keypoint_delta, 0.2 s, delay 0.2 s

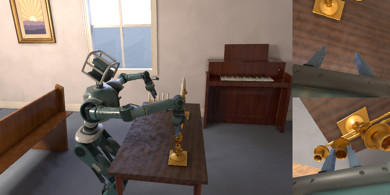R 172 686 1236, -1 100 0, 41 0 91, 29. L 59 694 1947, 41 91 -8, -18 -1 -98, 73. Base. Camera 930, -1 34 94, 100 3 0

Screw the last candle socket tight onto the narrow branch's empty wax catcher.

R498504501510500526487500473 L500500500
